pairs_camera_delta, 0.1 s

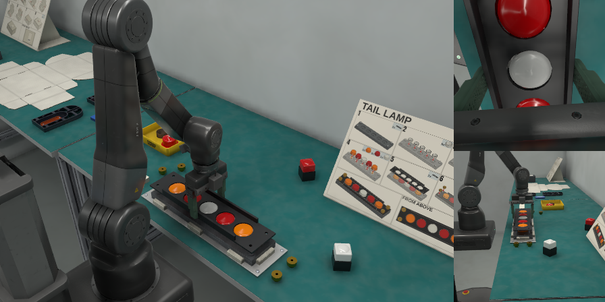R -52 145 1289, 2 83 56, 69 -41 59, 92. Base. Camera 902, -2 -83 -55

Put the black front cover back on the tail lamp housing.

position x=+0 y=+9 z=+6 grip=-10 | base forward=+0 left=+0 turn_left=+0.0
